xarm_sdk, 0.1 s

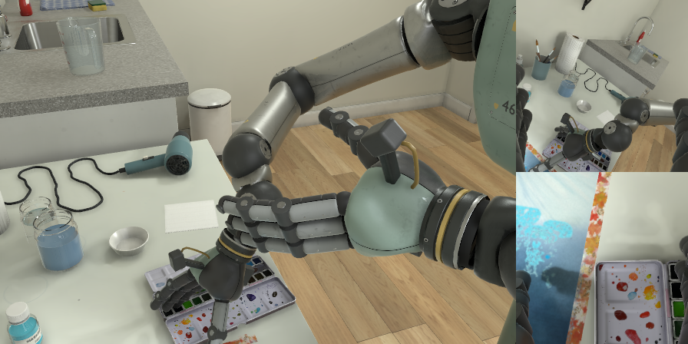R 590 -127 34, 56 14 -81, 24 -97 -1, 126, tips 0 -76 145, 23 74 147, 0 74 147, -23 82 143. L 492 33 401, 48 -87 -7, -80 -47 37, 126, tips 0 76 145, 23 -74 147, 0 -74 147, -23 -74 147. Camera 647 400 630, -27 -82 -51, -95 32 0
right.set_servo_cartesian([590.2, -127.3, 33.6, -179.3, -35.5, 13.3])
right.set_gripper_position(850)
right.move_thumb(0.0, -75.8, 145.0)
right.move_index(23.0, 74.2, 146.7)
right.move_middle(0.0, 73.7, 146.8)
right.move_ring(-23.0, 81.7, 143.2)
left.set_servo_cartesian([492.4, 32.7, 400.6, 100.8, -67.9, 18.8])
left.set_gripper_position(850)
left.move_thumb(0.0, 75.8, 144.9)
left.move_index(23.0, -74.1, 146.5)
left.move_middle(0.0, -74.1, 146.5)
left.move_ring(-23.0, -74.1, 146.5)

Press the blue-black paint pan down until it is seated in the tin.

right.set_servo_cartesian([588.6, -126.3, 27.9, -177.9, -35.3, 12.5])
right.move_thumb(0.0, -75.4, 145.1)
right.move_index(23.0, 73.9, 146.7)
right.move_middle(0.0, 73.4, 147.0)
right.move_ring(-23.0, 67.8, 149.2)
left.set_servo_cartesian([493.0, 32.6, 400.4, 100.9, -67.9, 18.7])
